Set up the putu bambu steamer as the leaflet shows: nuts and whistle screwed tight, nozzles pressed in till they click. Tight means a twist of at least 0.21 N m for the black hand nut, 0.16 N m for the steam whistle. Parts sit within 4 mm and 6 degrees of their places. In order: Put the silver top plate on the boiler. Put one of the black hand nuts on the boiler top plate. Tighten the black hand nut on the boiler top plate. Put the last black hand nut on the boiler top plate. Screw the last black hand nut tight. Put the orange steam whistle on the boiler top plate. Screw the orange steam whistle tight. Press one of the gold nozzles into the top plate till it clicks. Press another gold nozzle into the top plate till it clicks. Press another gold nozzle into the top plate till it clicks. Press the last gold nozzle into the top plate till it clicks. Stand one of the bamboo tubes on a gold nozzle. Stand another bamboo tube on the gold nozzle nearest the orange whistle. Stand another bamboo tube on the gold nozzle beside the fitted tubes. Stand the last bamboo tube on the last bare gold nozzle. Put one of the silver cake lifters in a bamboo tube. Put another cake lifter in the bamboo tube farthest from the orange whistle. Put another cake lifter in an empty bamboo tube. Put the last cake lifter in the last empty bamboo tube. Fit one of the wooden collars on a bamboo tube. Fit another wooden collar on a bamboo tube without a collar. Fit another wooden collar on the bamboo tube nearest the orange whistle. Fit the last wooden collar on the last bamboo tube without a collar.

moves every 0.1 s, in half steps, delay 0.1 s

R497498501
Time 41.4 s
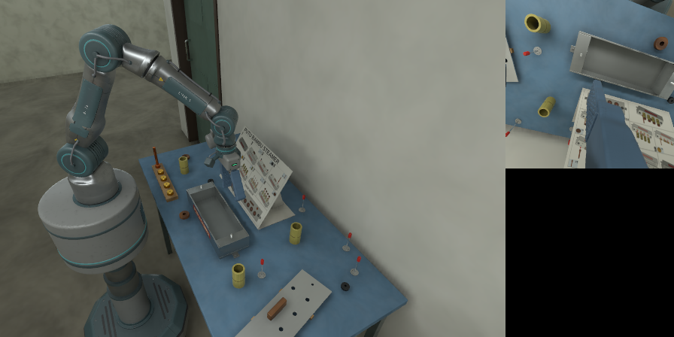C537 R479681459499600500453500588090e400564469

E506490
E519465
E535435
E546415
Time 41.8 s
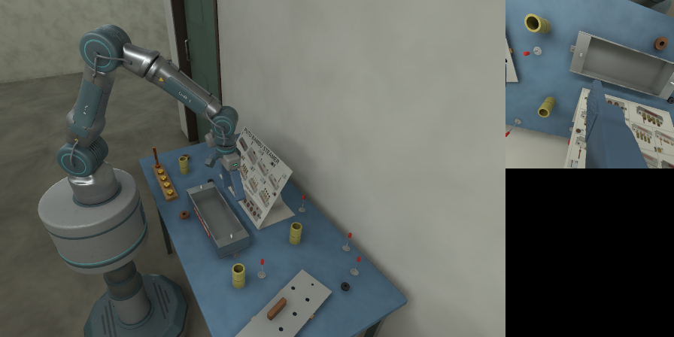C537 R480681459499600500453500588090e400565469

E546415
E534437
hold
hold
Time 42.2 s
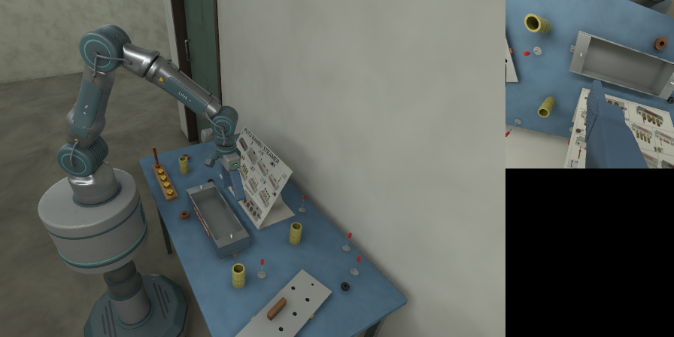C537 R480681459499600500453500588090e400565469

hold
hold
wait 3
E494510
E481533
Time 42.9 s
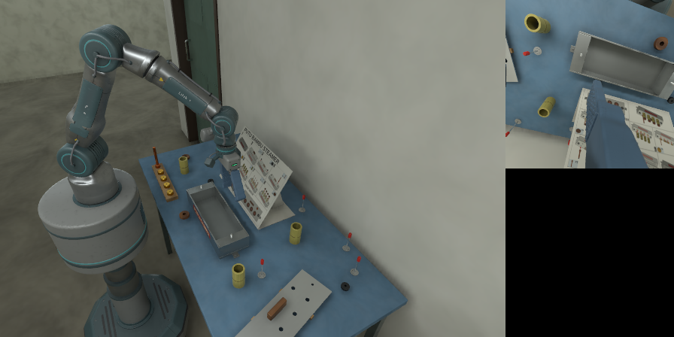C537 R480681459499600500453500588090e400565469

E462565
E443598
E427625
E417643
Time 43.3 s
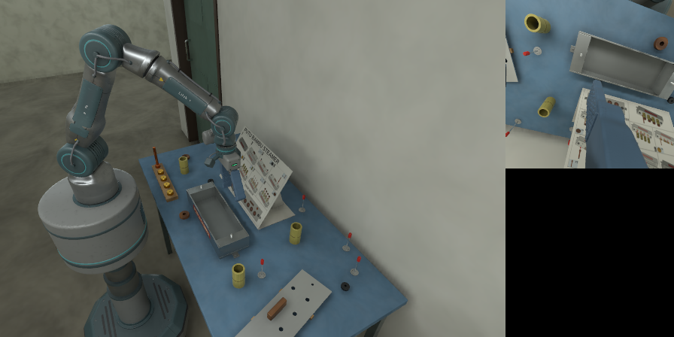C537 R480681459499600500453500588090e400565469

E413649
E416644
E426627
E442599
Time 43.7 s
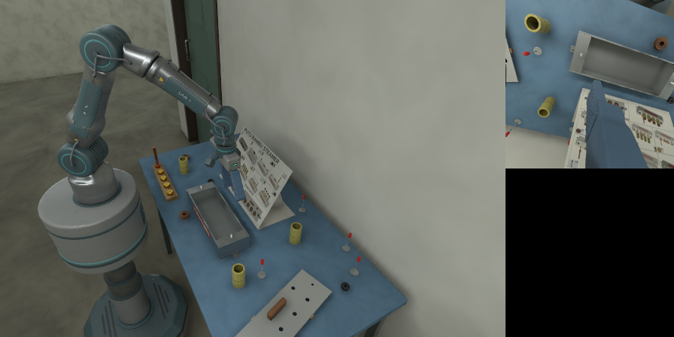C537 R480681459499600500453500588090e400565469

E463564
hold
hold
hold
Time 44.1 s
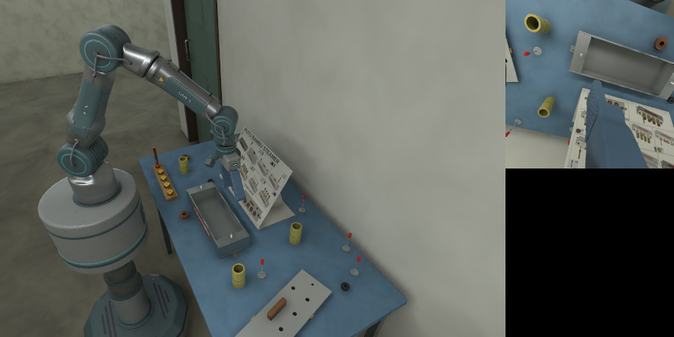C537 R480681459499600500453500588090e400565469

hold
hold
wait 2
E511493
E537478
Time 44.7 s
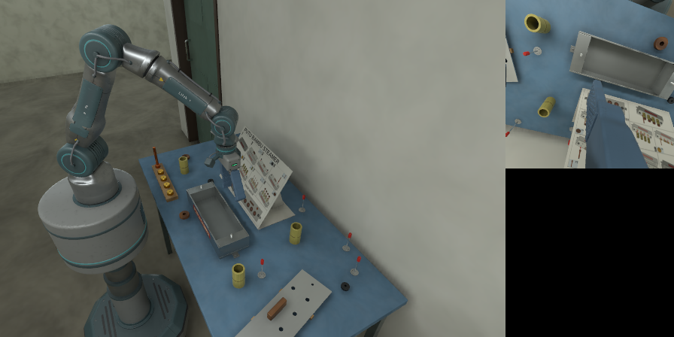C537 R480681459499600500453500588090e400565469

E571459
E601443
E617434
E614435
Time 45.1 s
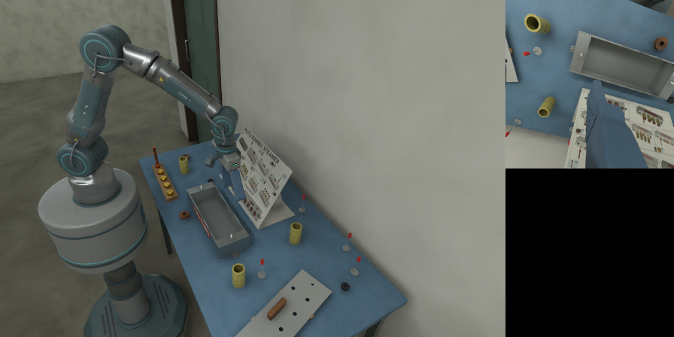C537 R480681459499600500453500588090e400565469

E592447
E558467
hold
hold
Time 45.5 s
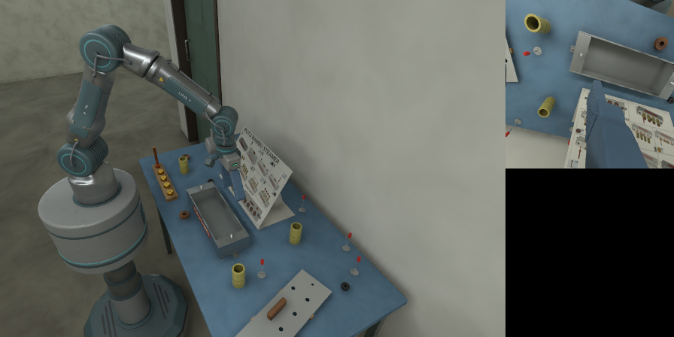C537 R479681459499600500453500588090e400565469

hold
hold
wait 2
R493504505500498500460
R485516510500494500460
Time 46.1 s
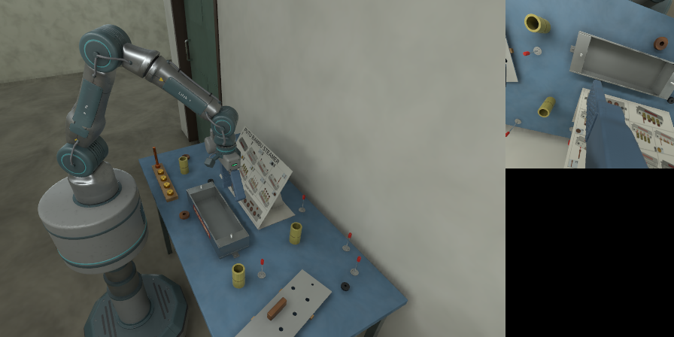C537 R479681459499600500453500588090e400565469

R477534517501486498460
R473548524499482497460
R472562523498484499469
R478570519500486500500
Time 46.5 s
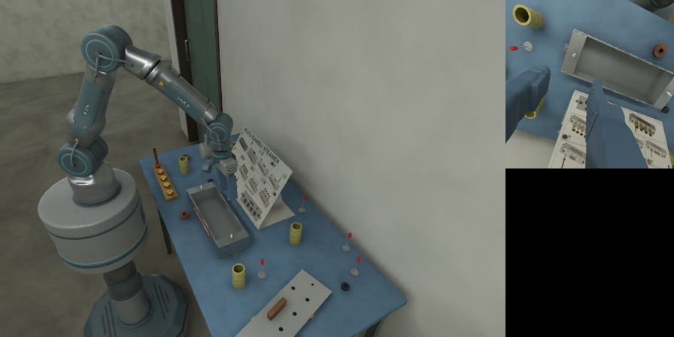C537 R475689463500600500445500583050e400565470

R486566510
R492556504
R495538504
R496522502
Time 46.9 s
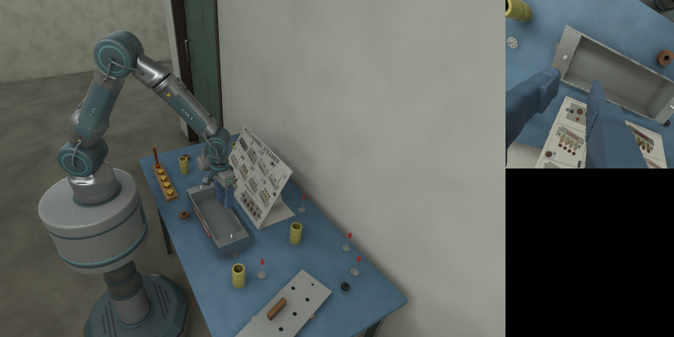C537 R473703465499600500441500580038e407569470

hold
hold
hold
R497498500500498500500
hold
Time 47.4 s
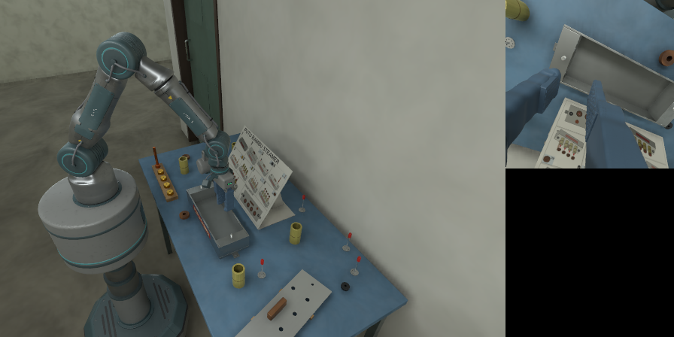C537 R473705465500600500441500581038e409570470

B500495500
B501486500
B502475500
B503466500
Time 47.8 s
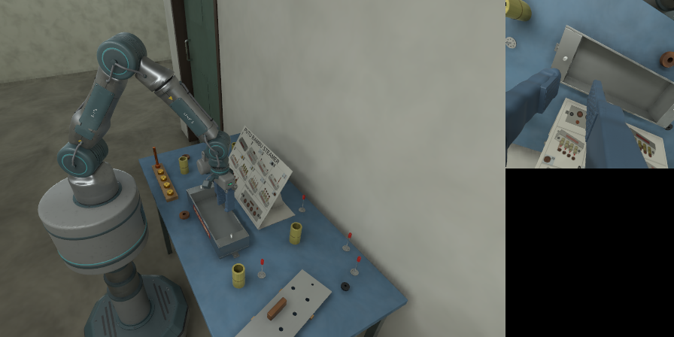C537 R474705463500600500440500580038e410570468

B503457500
B504450499
B505443499
B505437499
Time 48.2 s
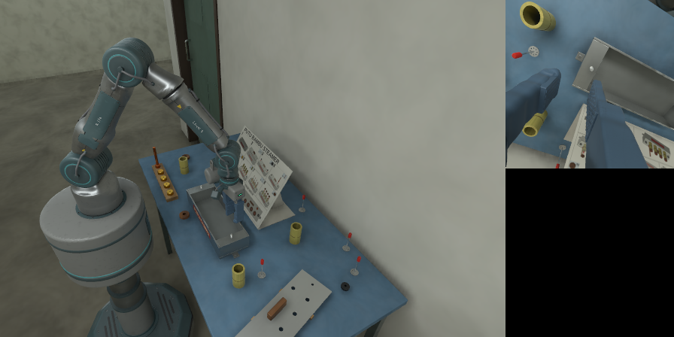C537 R483705448500600500440500580038e420570453

R500498500 B505433500
B505432500
B505431499
B505432499
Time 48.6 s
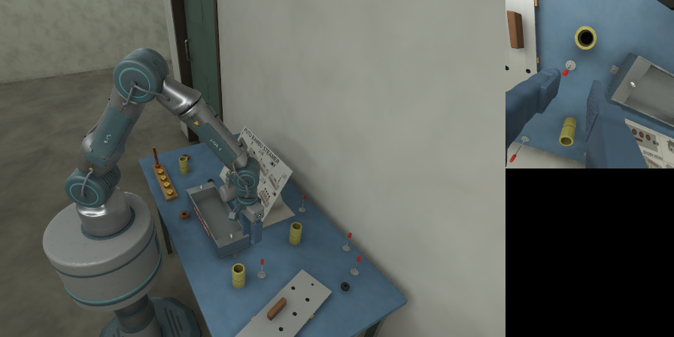C537 R498705424500600500440500580038e435570429

B505434499
B505439500
B504444500
B504451500
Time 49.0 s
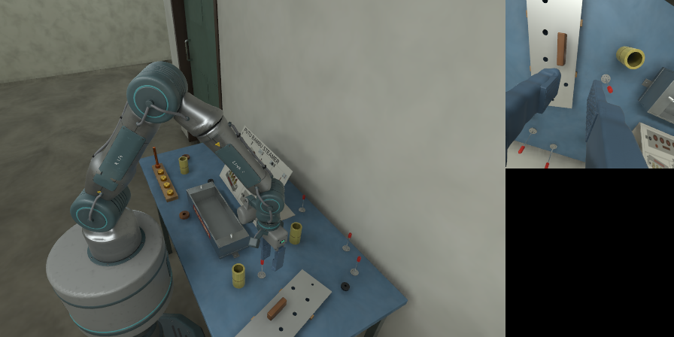C537 R513705400500600500440500580038e449570405

B503459499
B503468499
B502478500
B501488500
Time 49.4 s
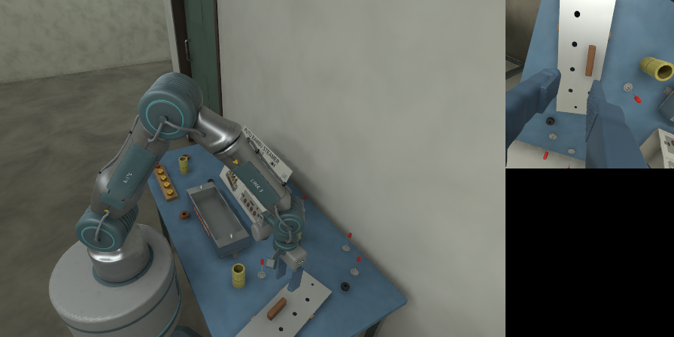C537 R523705384499600500440499580038e459570390

hold
hold
hold
hold
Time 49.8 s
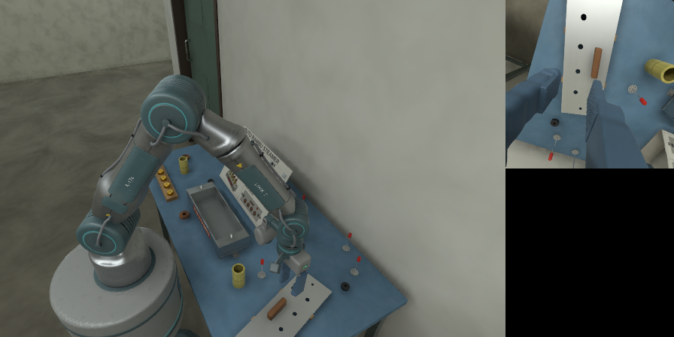C537 R524705382500600500440500580038e461570387

R495506504500496500500
R487516510500492500500
R478534519500488500500
R474550523500482500500
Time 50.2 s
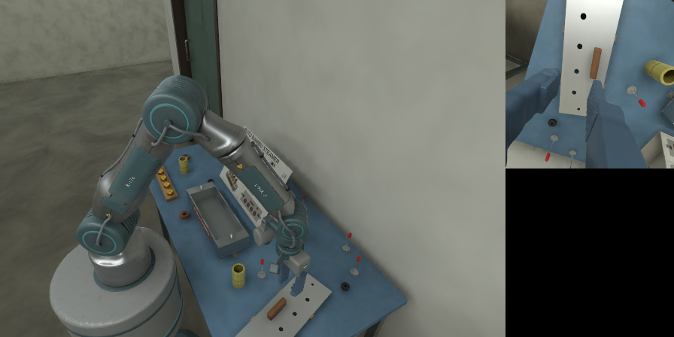C537 R524707383499600500438500579038e461570388

R475564524500482500500
R480570520500486497500
R486566512500492497500
R492556506
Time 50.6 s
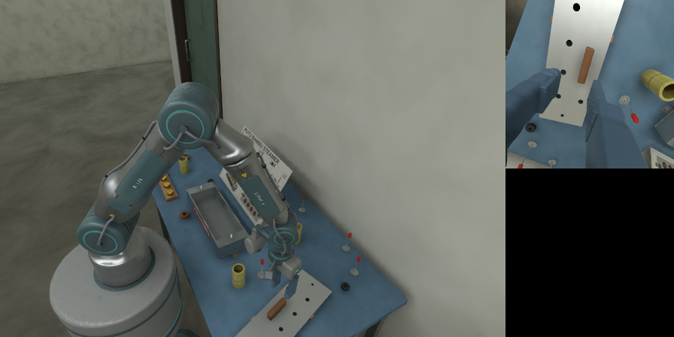C537 R519721387500600500429500571038e468575389

R496538501
R497522500500500500500
hold
R499500501
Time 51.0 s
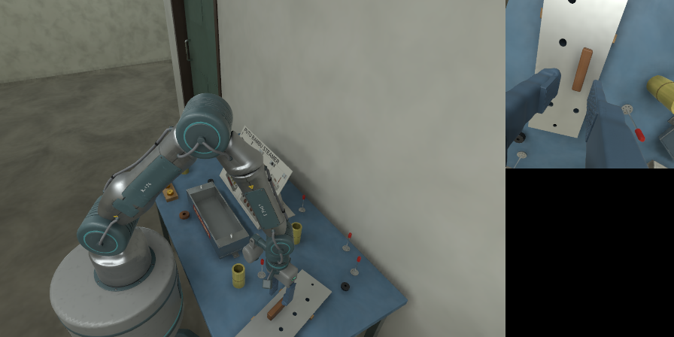C537 R518730388500600500428500570038e475580389

hold
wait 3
R496496501
R494494500
hold
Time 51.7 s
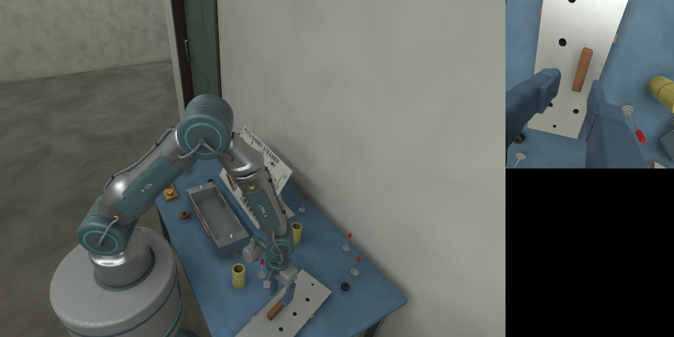C537 R518730388500600500428500570038e475581390

hold
hold
R500504500
R499512499
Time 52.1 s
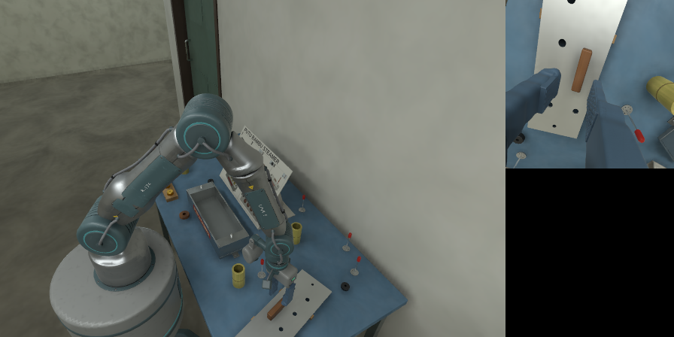C537 R518730388500600500428500570038e474580389

R500526497
R501538496
R500550497
R499554499
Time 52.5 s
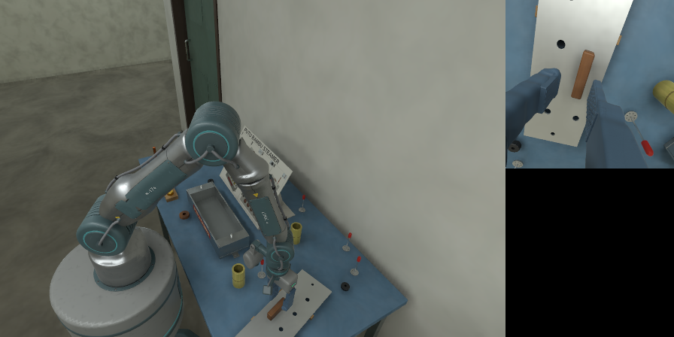C537 R519737387500600500428500570038e479584389

R497552500
R497544500
R496530501
R496516501
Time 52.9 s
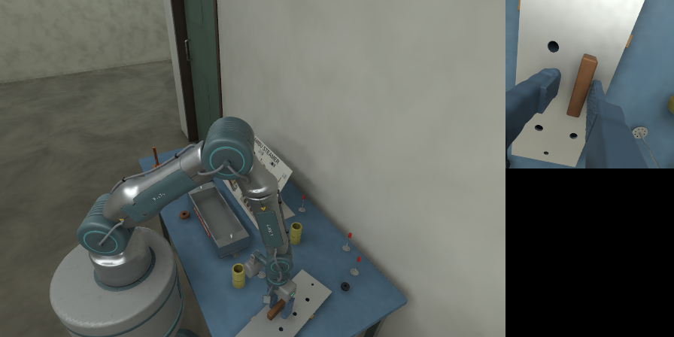C537 R519748387499600500428500570038e486593388

R501508499
R503504497
R500500497
R499498499
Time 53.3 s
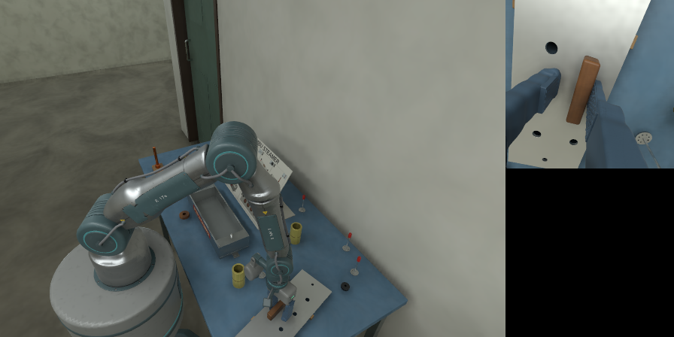C537 R519750387500600500428500570038e488595388

R499498501500502500462
R499498501
hold
hold
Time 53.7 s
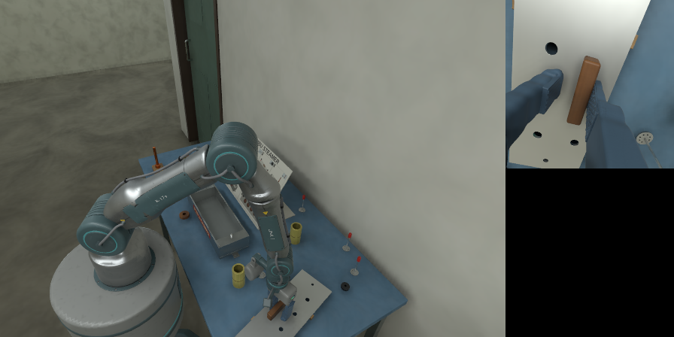C537 R519751386499600500429500570026e488596388

hold
hold
R497494500
R497488500
R499478501
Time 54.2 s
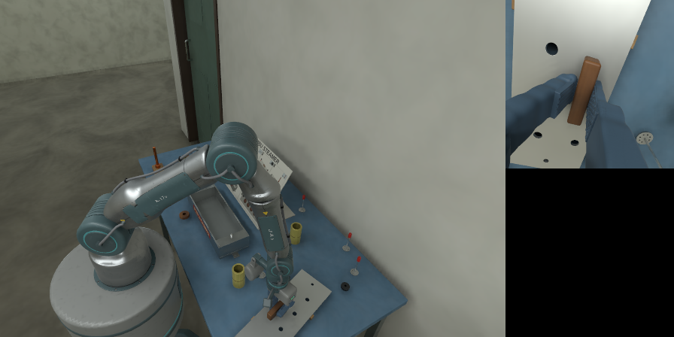C537 R519751386499600500429499570017e488596388

R500460500
R497448500
R497446500
R497458500
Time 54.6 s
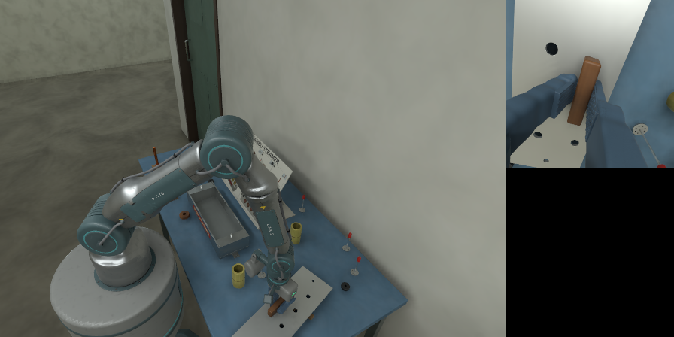C537 R519744386499600500429499570017e484591388

R499476501
hold
R497494500
R497494500
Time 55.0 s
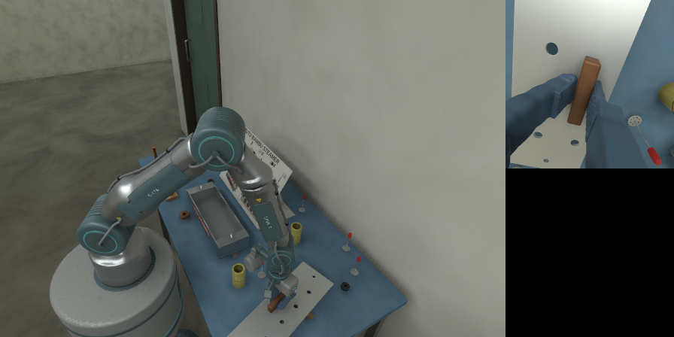C537 R519739386499600500429499570017e481587388

R497492500
R497480503
R494464508499502499500
R486440520499510496500
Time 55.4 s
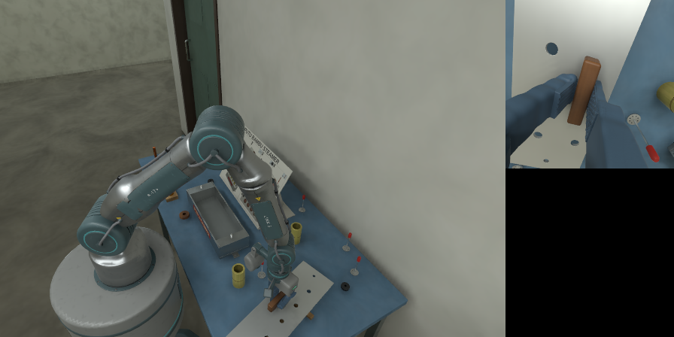C537 R519737387499600500429499571017e480586388

R479422533500518497500
R470414549500524500500
R463418561500530500500
R460436568500534500500
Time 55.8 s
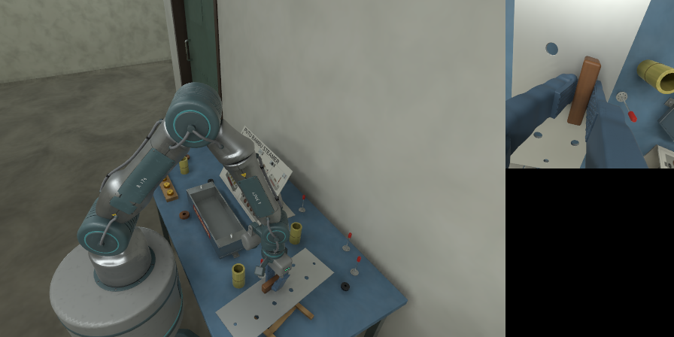C537 R515722395500600500441500581017e469576393

R459456571500536500500
R457478572500536500500
R457490573500534500500
R457496573502534501500
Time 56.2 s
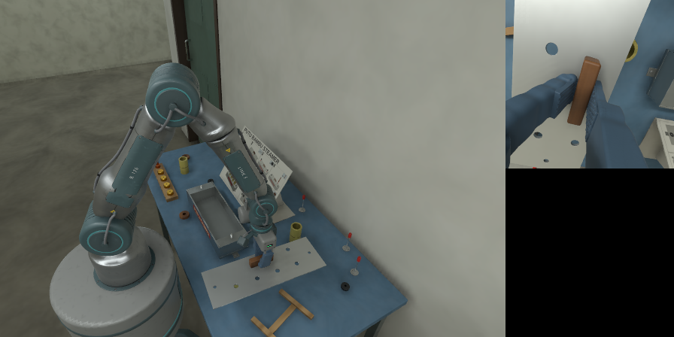C537 R506715410500600499465501594017e458568400

R457496572502536501500
R456496571501536498500
R456496571500536498500
R458496572502536500500
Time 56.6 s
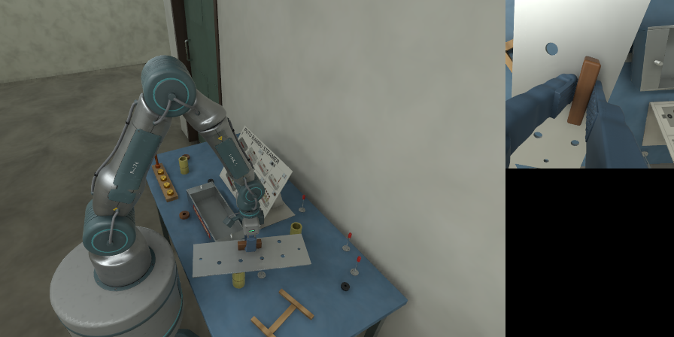C537 R497715425501600499492501600017e453567408

R459496572502536502500
R458496571500536502500
R457496572500536500500
R457496572500536500500
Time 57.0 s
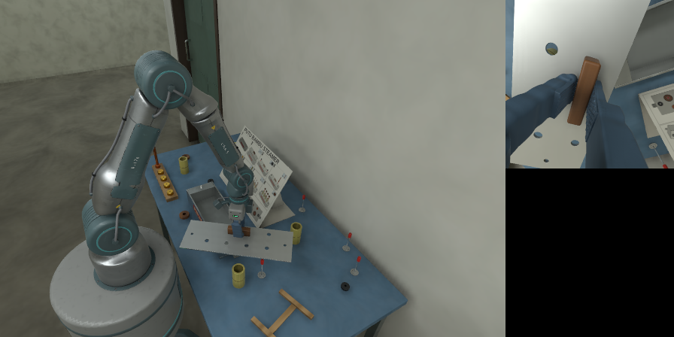C537 R489715440500600499520501598017e449566416

R457496570502536500500
R457496570503536501500
R457496571501536502500
R459496571500536500500
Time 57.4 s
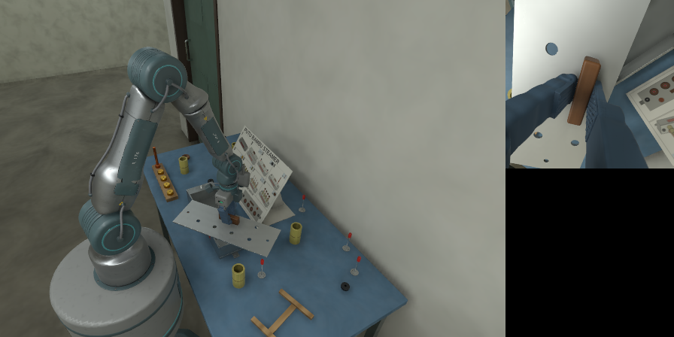C537 R480714456501600500546500589017e444567424

R458498572500536500500
R457498569501536502500
R458496570501536502500
R458496570501536501500
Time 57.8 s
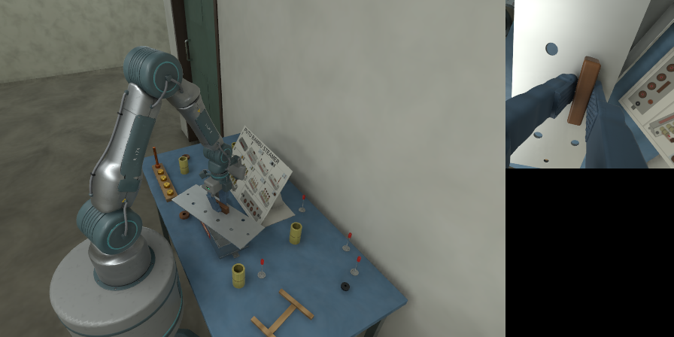C537 R471715471501600499569500572017e440568432

R459496568501534501500
R462496560502530501500
R470496550502526501500
R480496535501518503500
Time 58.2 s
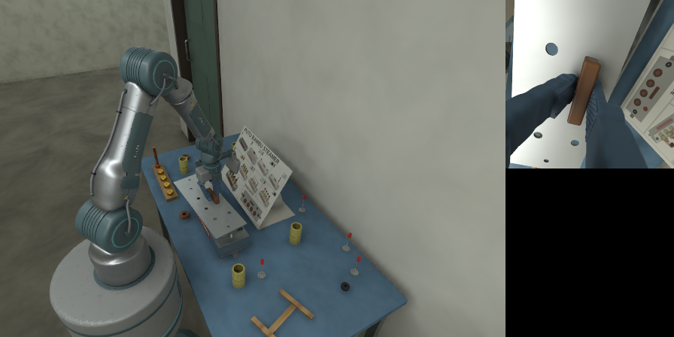C537 R463715485502600500585499553017e435570439

R487496518501510503500
R493494508
hold
hold
